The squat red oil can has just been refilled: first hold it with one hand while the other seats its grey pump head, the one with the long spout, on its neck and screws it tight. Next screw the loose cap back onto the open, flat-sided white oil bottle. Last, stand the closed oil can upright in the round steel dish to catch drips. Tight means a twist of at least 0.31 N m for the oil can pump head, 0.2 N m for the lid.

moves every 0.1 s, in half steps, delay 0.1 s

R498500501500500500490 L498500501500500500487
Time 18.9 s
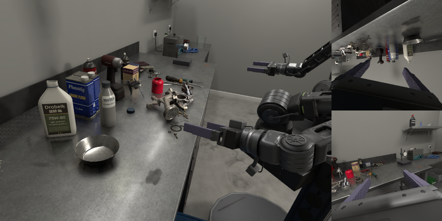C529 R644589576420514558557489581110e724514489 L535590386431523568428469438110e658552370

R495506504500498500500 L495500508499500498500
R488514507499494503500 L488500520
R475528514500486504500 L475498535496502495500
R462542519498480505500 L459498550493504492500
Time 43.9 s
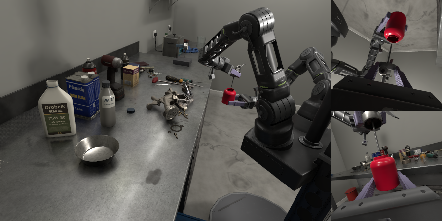C529 R604633535401497487487500599070e714561545 L610592537579542545451500587050e581518439

L499538498
L501544497
L501546497e496510529
L501544497
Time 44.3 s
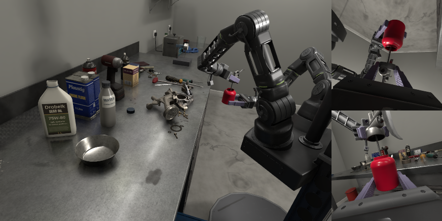C529 R604633535401497487487500599070e714561545 L610601537579542545451500587050e580520444

L501534497
L499526498
L501516497
L499508498
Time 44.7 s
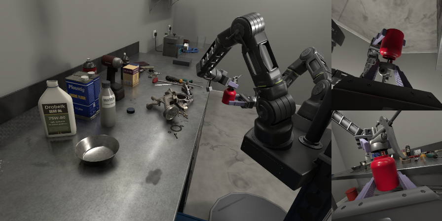C529 R604633535401497487487500599070e714561545 L610609537579542545451500587050e578522449

hold
hold
L501498497
hold
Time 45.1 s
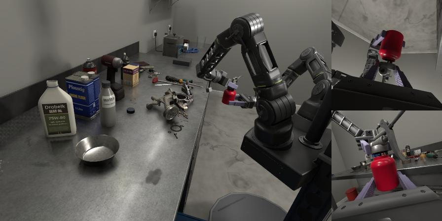C529 R604633535401497487487500599070e714561545 L610610537579542545451500587050e578522450

hold
hold
L497502497502500493500
L494506496502500489500
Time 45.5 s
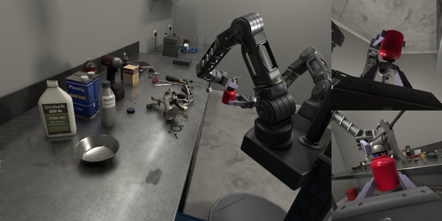C529 R604633535401497487487500599070e714561545 L610610537579541545451500587050e578522449

L494506496503500486500
L497506497502500489500
L499504498
L504502499501500497500
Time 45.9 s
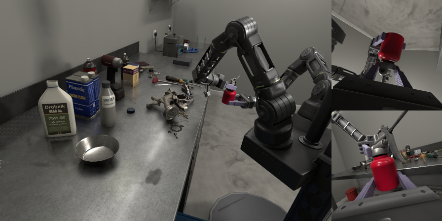C529 R604633535401497487487500599070e714561545 L609612537583534545451503587050e575526453

L508502499
L510500498501500502500
L506500500498500507500
L504500499497500510500
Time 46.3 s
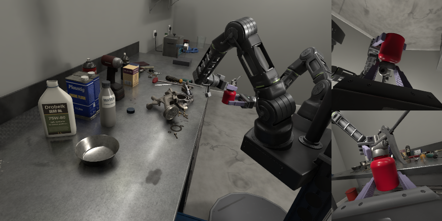C529 R604632535401496487487500599070e714562545 L610612537582534546451503587050e575526454

L501502497498500511500
L501502497498500511500
L499504498498500507500
L499506496
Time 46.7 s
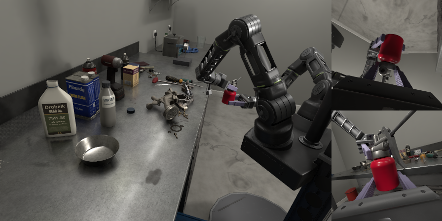C529 R604633535401497487487500599070e714562545 L611613537579542545450500587050e577524452

L499504496
hold
hold
L501498497500500500500
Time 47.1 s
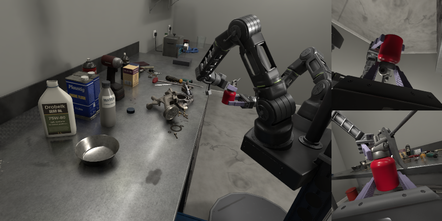C529 R604633535401497487487500599070e714561545 L610614537579541545450500587050e577524452

hold
hold
hold
L501500497500500500514
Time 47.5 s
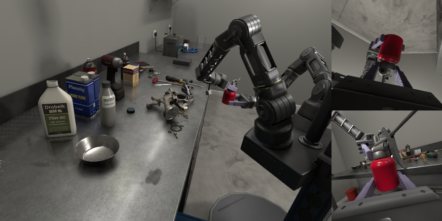C529 R604633535401497487487500599070e714561545 L610613537579542545450500587050e577524452

hold
hold
hold
hold
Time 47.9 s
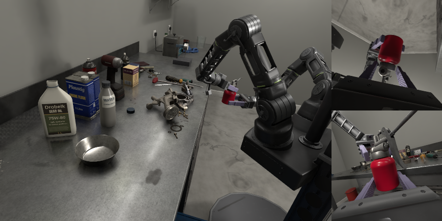C529 R604633535401497487487500599070e714561545 L610614537579542545450500587063e577524452

hold
hold
L499500498498500501500
L499502498497498503500
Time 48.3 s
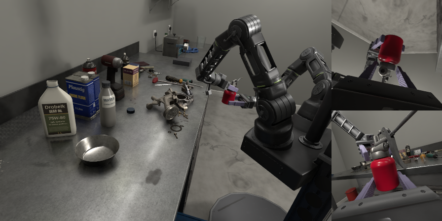C529 R604633535401497487487500599070e714562545 L610614537579542545450500587064e577524452

L499500498492494507500
L499498498485492512500
L500500500477486519500
L500502500471480526500
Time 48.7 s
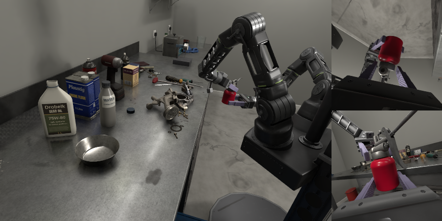C529 R604633535401497487487500599070e714562545 L610614537573551545446504584064e579522449

L499502498468478529500
L497502497467478530500
L497502499465476531500
L497502499465476531500
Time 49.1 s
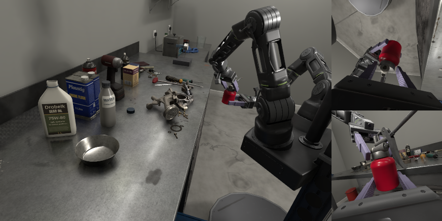C529 R604633535401497487487500599070e714562545 L610615537552575540432510572064e587516442

L497500497465476531500
L496500495465474533500
L495500493465474533500
L495498493465476531500
